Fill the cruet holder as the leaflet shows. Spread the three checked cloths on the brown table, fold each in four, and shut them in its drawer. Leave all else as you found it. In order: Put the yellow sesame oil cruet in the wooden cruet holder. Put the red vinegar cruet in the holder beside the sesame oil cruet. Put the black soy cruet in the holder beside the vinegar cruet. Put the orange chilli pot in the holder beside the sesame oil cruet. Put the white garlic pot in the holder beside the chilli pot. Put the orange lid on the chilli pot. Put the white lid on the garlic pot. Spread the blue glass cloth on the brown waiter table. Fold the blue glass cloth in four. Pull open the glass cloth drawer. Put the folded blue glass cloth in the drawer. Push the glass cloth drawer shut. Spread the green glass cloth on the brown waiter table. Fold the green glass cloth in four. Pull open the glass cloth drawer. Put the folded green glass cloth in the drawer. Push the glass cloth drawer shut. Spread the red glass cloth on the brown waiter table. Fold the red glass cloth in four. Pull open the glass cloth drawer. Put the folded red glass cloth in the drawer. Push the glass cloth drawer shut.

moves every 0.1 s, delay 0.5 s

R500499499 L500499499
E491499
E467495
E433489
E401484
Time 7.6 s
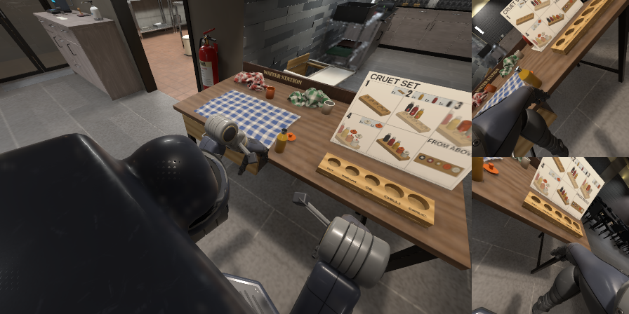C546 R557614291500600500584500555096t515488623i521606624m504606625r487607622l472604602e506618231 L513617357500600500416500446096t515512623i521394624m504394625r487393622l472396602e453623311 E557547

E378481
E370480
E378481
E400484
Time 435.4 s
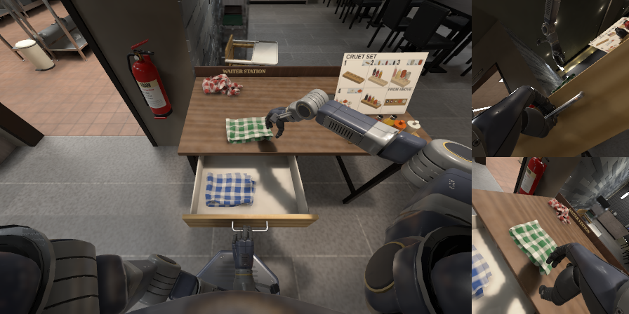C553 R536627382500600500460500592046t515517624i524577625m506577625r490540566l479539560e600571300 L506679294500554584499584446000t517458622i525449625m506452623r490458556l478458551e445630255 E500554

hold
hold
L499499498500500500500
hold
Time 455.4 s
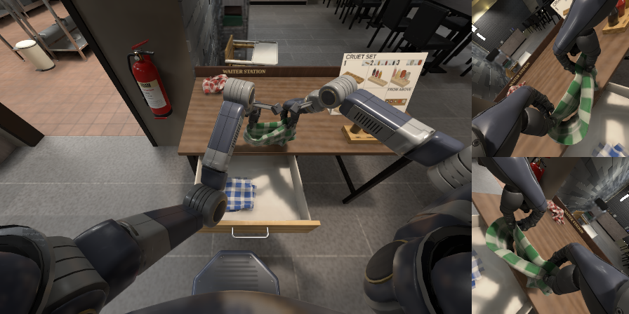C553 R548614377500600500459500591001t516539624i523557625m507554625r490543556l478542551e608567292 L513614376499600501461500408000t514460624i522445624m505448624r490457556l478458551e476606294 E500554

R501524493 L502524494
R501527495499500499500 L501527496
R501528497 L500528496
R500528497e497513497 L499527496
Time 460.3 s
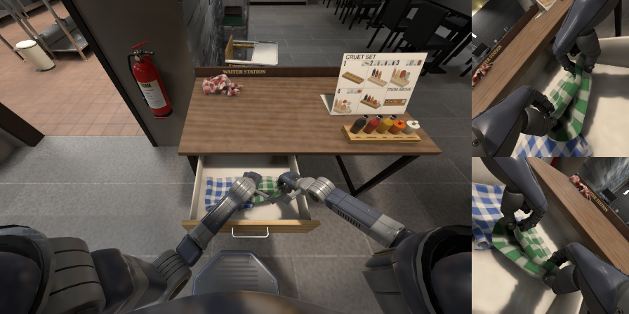C553 R550678338500600501460499592001t517539624i524557625m507554625r490543556l478542551e607601256 L516678338500600501458500409000t514460624i522445624m505448624r490457556l478458551e452629258 E500554

R500512489 L500513489
R500510491 L500511491
R500508494 L500508494
R500505496 L500504496
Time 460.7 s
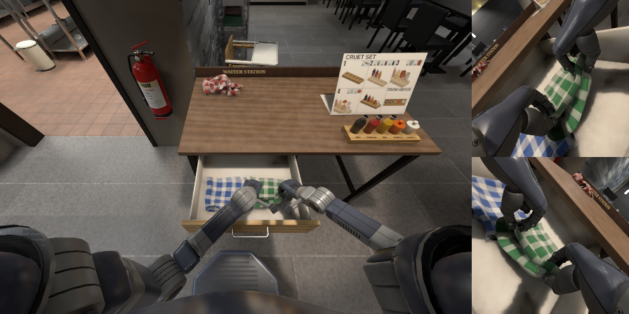C553 R551684332500600501460499592001t517539624i524557625m507554625r490543556l478542551e605603250 L517684332500600501458500409000t514460624i522445624m505448624r490457556l478458551e449630255 E500554

L499501498
L499500499
hold
hold
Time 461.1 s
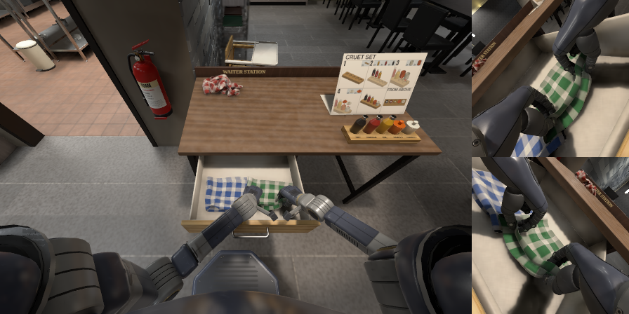C553 R552689328500600501460500592001t517539624i524557625m507554625r490543556l478542551e604605247 L517689329500600501458500409000t514460624i522445624m505448624r490457556l478458551e447630253 E500554

hold
Rt503532484i497485494m498483491 Lt505468483m500515492
Rt501522490i498492496m498491494r500499502l500499501 Lt504478489i500506497m501507495r500501502l500501501
Rt499501498i499504500m500505499r500499504l501497503 Lt501500498i501494501m501493500r500501504l501501503
Rt499486501i500513501m501515500r500497507l501498507 Lt500515500i502486501m500483501r500504507l501502507
Rt499482501i501513501m501516501r500498507 Lt500519501i501486501m500482502r500502507l501501505
Rl500500504 Lr500501505
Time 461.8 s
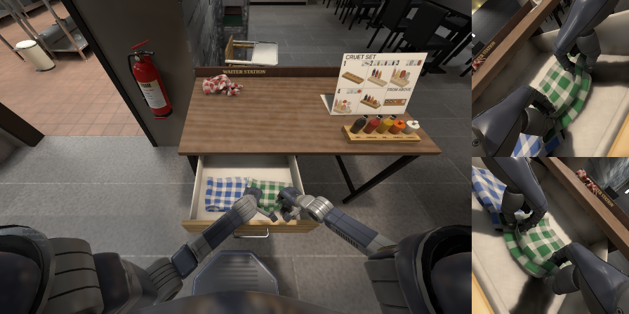C553 R552690327500600501460500592001t517539624i524557625m507554625r490543556l478542551e603605246 L517690328500600501458500409000t514460624i522445624m505448624r490457556l478458551e447630253 E500554

Rt500494500m500504500 Lt500506500i500497500m500496500r500499503l500500502
Rt500499500r500500502l500500501 Lt500501500r500500502
Ll500500502
Rt500501500i500499500r500500501
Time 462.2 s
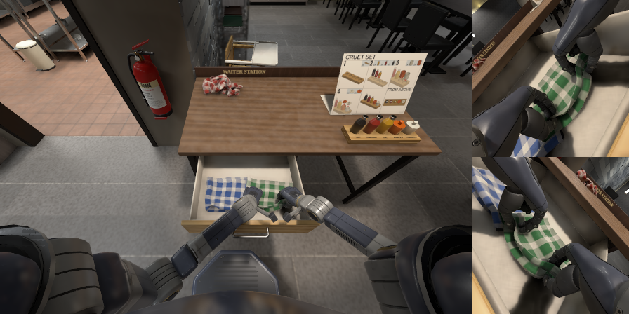C553 R552690327500600501460500592009t516537623i523562625m506560624r490541560l479539555e603605246 L517690328500600501458500409008t515462623i523438625m506441624r490459560l479460554e447630253 E500554

Ll500501501
hold
hold
hold
hold
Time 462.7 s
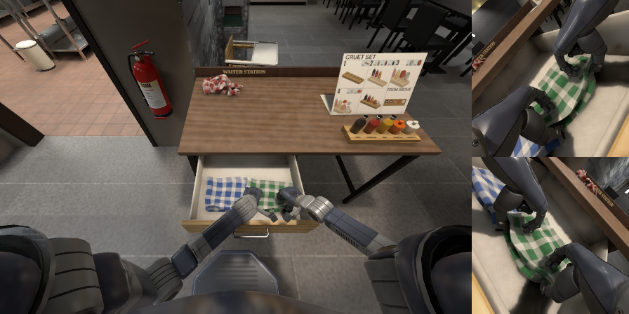C553 R552690327500600500460500592033t515523624i524570625m506571625r490540566l478539559e603605246 L517690328500600501458500409032t515477624i524429625m506429625r490460566l478461559e447630253 E500554

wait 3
R499495499 L499495499
R499489499 L499489499
R499482499 L499483499
R498476500500500501500 L498478499
R498471500 L497473499499500500500
R498468500 L496470499
R499467500500501500500 L495469499
R500467500500502500500 L493470499500498500500
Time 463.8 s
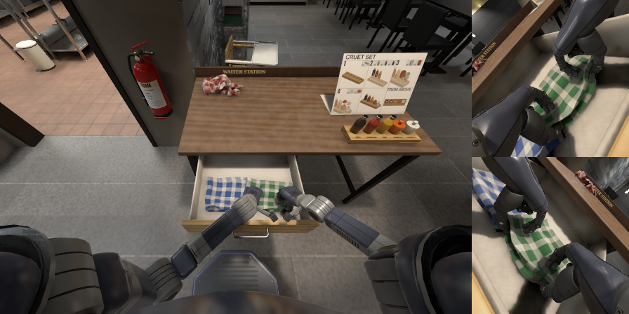C553 R552688327500600500460500592032t515523624i524570625m506571625r490540566l478539559e604605246 L517688328500600501458501409032t515477624i524429625m506429625r490460566l478461560e447630253 E500554

R502467499500502500500 L491470499500497500500
R503467500500503500500 L489471498500497500500
R502468501499503500500 L487474496500496500500
R503468501500503500500 L484478494501496499500
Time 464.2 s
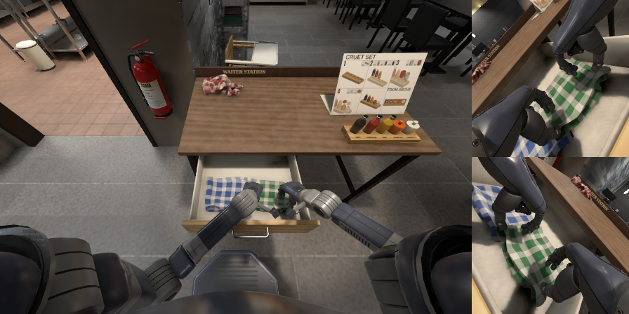C553 R551676327499600500461499592032t515523624i524570625m506571625r490540566l478539559e608600245 L516677328500600500458500409032t515477624i524429625m506429625r490460566l478461560e446630253 E500554

R505469503501503500500 L480482491504495499500
R508470505501503500500 L477487488506494499500
R510472507502503500500 L475491485507494498500
R513473509502504500500 L473493484508494498500
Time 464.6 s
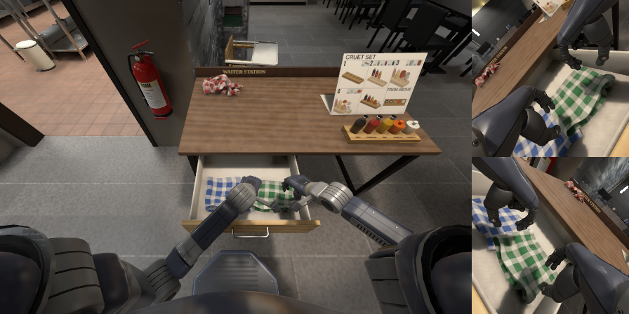C553 R552662328499600501464499593032t515523624i524570625m506571625r490540566l478539559e611595244 L513664327500600500461500408032t515477624i524429625m506429625r490460566l478461560e445630252 E500554

R514474511503504501500 L473493484508494498500e466493481
R514474512503504501500 L473493484507494498500
R515474512503505501500 L472494484507493499500
R514475511503505500500e505486502 L473494484507493499500
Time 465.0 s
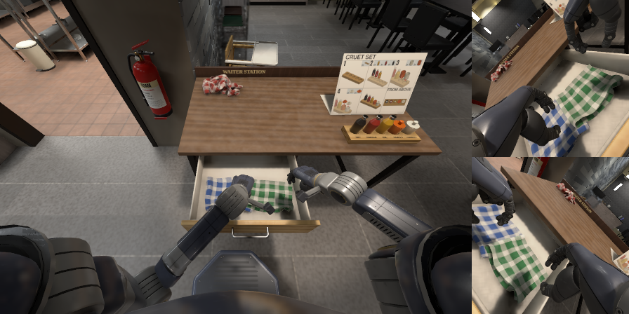C553 R554650329499600501468499595032t515523624i524570625m506571625r490540566l478539559e614590244 L506656325501600504468504405032t515477624i524429625m506429625r490460566l478461560e439630247 E500554

R513478510503504500500 L477494486507495498500
R510481508502503501500 L481496488505496499500
R508486505 L486497491503497499500
R505491503501501500500 L491498494502498499500
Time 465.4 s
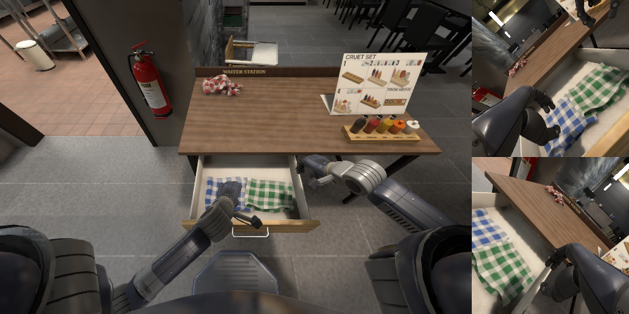C553 R561636335498600505474494596032t515523624i524570625m506571625r490540566l478539559e617584244 L493652318504598517478518404032t515477624i524429625m506429625r490460566l478461560e424627238 E500554

R502496501 L495499497
L498500499501499501500
hold
L500500499500500500500
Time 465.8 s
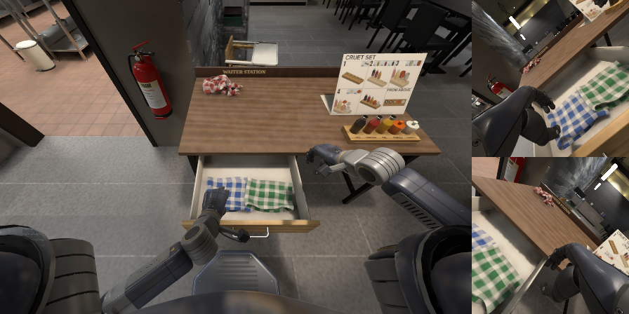C553 R567627340498600509480491598032t515523624i524570625m506571625r490540566l478539559e619579245 L483650313504596527487527405032t515477624i524429625m506429625r490460566l478461560e412621231 E500554

Lt500497500i500503500m500504500
R499499499 L499501495501500500500t500496500i500504500
L498503491502499500500t500496500i500504500m500505500
L497505485504498500500t500497500i500504500m500505500
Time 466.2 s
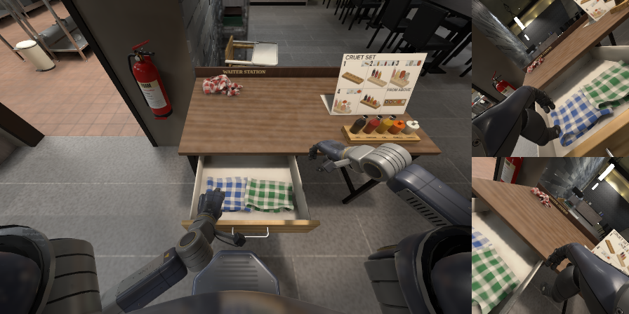C553 R569625341498599510481490598032t515523624i524570625m506571625r490540566l478539559e619578245 L481650311503596529489529405032t515477624i524429625m506429625r490460566l478461560e409619229 E500554

L497506480505497499500t499497500i500504500m500505500
L497508476506497499500t499497500i500504500m500505500
L497509474507497500500t500497500i500504500m500505500e487493500
L497509473507497500500t500497500i500504500m500505500
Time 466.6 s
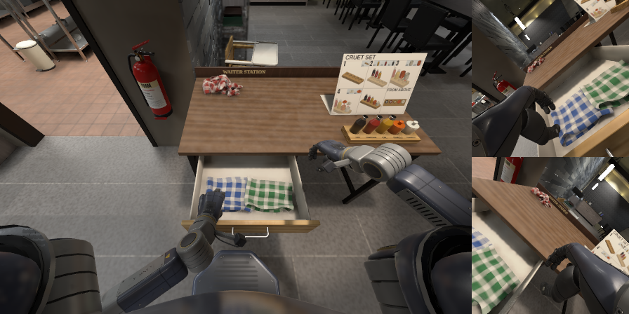C553 R568625341498599510481490598032t515523624i524570625m506571625r490540566l478539559e619578245 L481650311503596529489530405029t515475624i524431625m506431625r490460566l478461560e409619229 E500554

L496510474506497499500t500496500i500504500m500505500
L497512478506497499500t500496500i500504500m500505500
L498516483506497500500t500496500i500504500m500505500
L499520490504498500500t500496500i500504500m500505500
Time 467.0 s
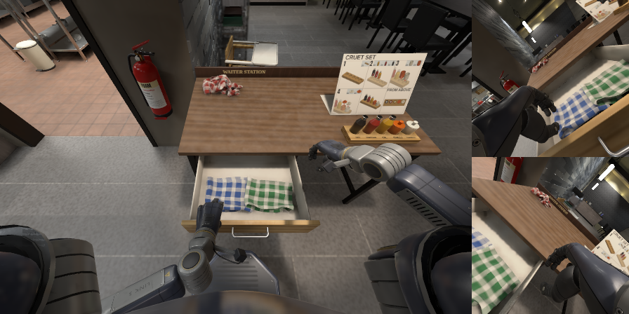C553 R568625341498599510481490598032t515523624i524570625m506571625r490540566l478539559e619578245 L479653303503593537493537407018t515471624i524437625m506438625r490460566l478461560e404615227 E500554

L499524496503500500500t500496500i500505500
L499526499503500500500t500496500i500505500
L500526500503500500500t500496500i500504500
L500526501503500500500t500496500
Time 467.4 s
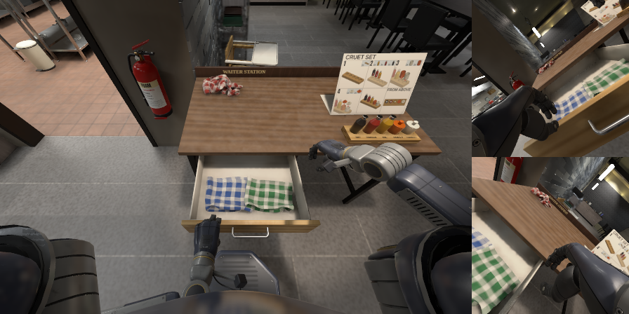C553 R568625341498599510481490598032t515523624i524570625m506571625r490540566l478539559e619578245 L478657293501589546497546411008t515466624i524442625m506445625r490460566l478461560e400613228 E500554

L499526501502500500500t500498499i500502499m500501499
L499526501502500500500t501487495i498507497m499506496r500500498l501499498
L500524502503500500500t502483493i497509496m499508495r500500497l501499497
L500518506503500500500t501493498i499504499m500503499r500500497l501499497
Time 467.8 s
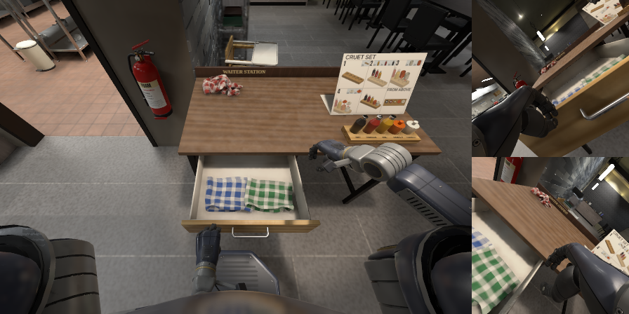C553 R568625341498599510481490598032t515523624i524570625m506571625r490540566l478539559e619578245 L478666291501586551499551414000t515462624i524447625m506449625r490460566l478461560e402615229 E500554

L499511510t500498500i500501500m500501500r500500497l501500498
L499505510501500500500r500500497l500500498
L499503509t500497499l500500498
L498503509r500499498l500499499
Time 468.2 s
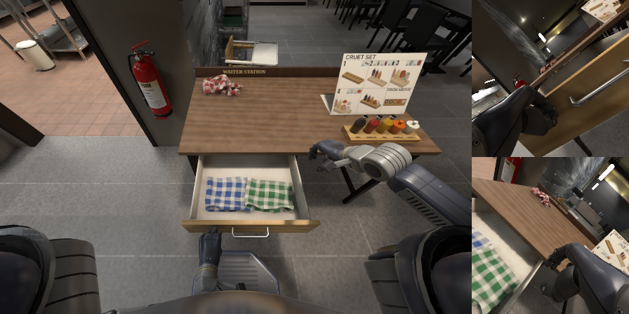C553 R568625341498599510481490598032t515523624i524570625m506571625r490540566l478539559e619578245 L478679291501584555499555416000t515459624i524450625m506450625r490460566l479461559e406618231 E500554

hold
Lm500498500
hold
Lr500499500
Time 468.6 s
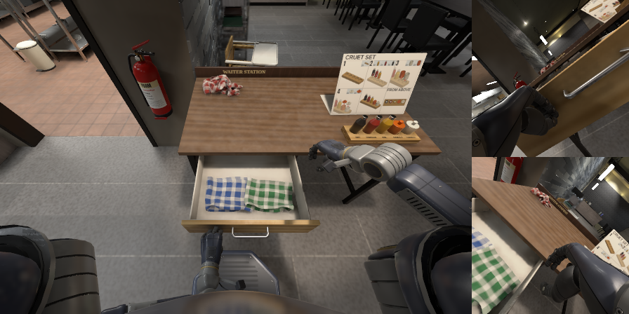C553 R568624341498599510481490598032t515523624i524570625m506571625r490540566l478539559e619578246 L478684295501581558498558419000t515460624i524450625m506453624r490460562l479460556e409620233 E500554

L498502508m500497501
L498502512497499499500
L498502516t500496498
L498502519499499499500
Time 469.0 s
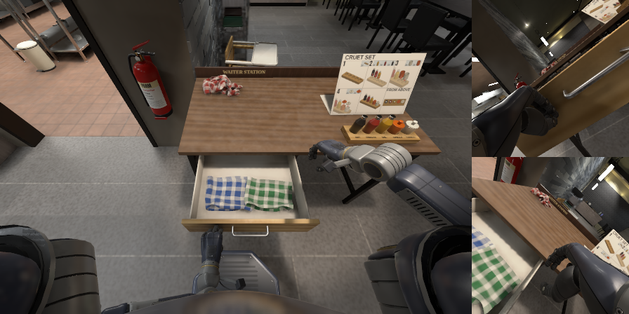C553 R568624341498599510481490598032t515523624i524570625m506571625r490540566l478539559e619578246 L478684296501580559498559420000t515460624i524450625m506454624r490459560l479459554e410620234 E500554

L498502522
L498503525500500499500t501497499
L498503528500500500500
L498503530500500500500m500496501
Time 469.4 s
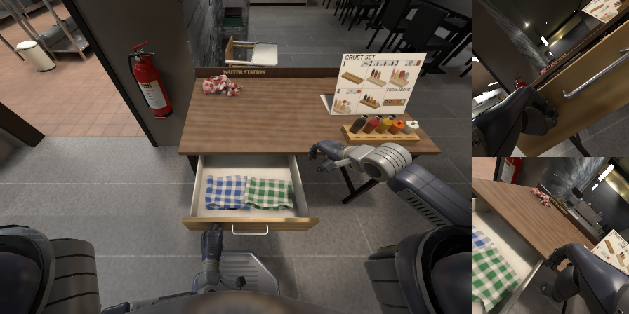C553 R568624341498599510481490598032t515523624i524570625m506571625r490540566l478539559e619578246 L478684297501581559499559419000t515460624i524450625m506453624r490459560l479459555e410621234 E500554

L498502532501500500500
L498502533501500500500
L498502533501499499500m500495502
L498502533501499499500
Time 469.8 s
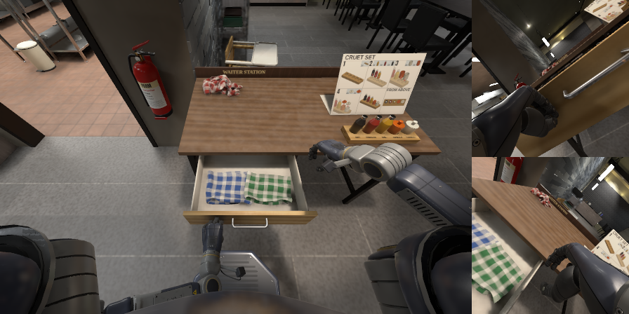C553 R568624341498599510481490598032t515523624i524570625m506571625r490540566l478539559e619578246 L478684305501579561499561421000t516461624i524450625m506454623r490459560l479459555e411621235 E500554

L498502533501500500500
L498503533501500500500
L498503532502500500500
L498502532502500499500
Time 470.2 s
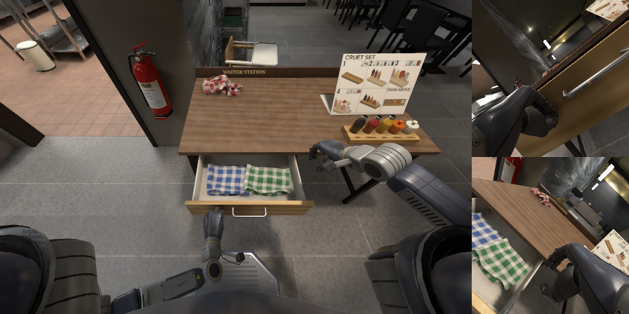C553 R568624341498599510481490598032t515523624i524570625m506571625r490540566l478539559e619578246 L478684317501577564499564423000t516461624i524450625m505456622r490459560l479459555e415623236 E500554

L498502533502500499500
L498502533502499500500
L498502533502499500500
L498502533502500500500
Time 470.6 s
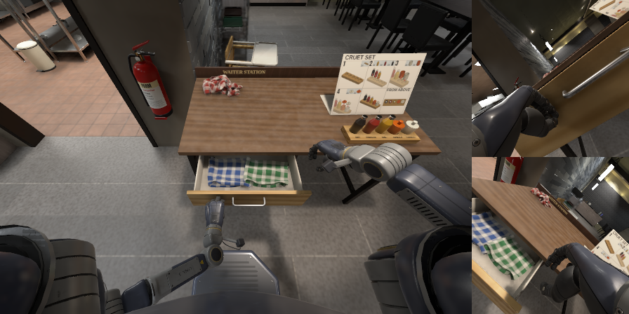C553 R568624341498599510481490598032t515523624i524570625m506571625r490540566l478539559e619578246 L479685328501574567499567426000t516461624i523451625m505457622r490459560l479459555e420625238 E500554

L498502532502500500500
L498502532502500500500
L498502532503500499500
L498502532503500499500
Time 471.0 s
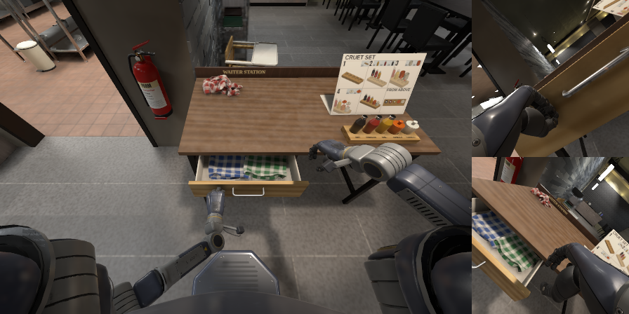C553 R568624341498599510481490598032t515523624i524570625m506571625r490540566l478539559e619578246 L479685340501571570499570429000t516461624i523452625m505457621r490459560l479459555e426628241 E500554

L498502532502500500500t500496498
L498501532502499500500
L498501530502499500500
L498501527502500500500t500496499
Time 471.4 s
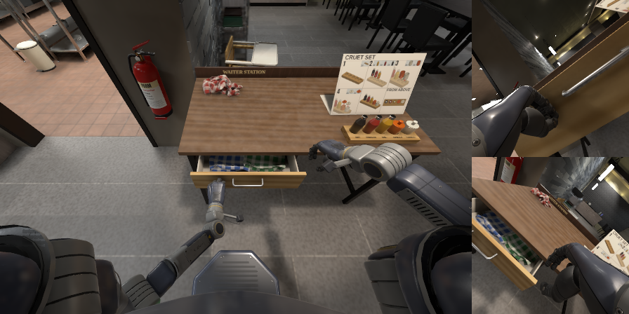C553 R568624341498599510481490598032t515523624i524570625m506571625r490540566l478539559e619578246 L479685351501569572499572431000t516461624i523453624m505457621r490459560l479459555e434630245 E500554

L498501523i501498501
L498501519501500499500
L498500514
L498500509
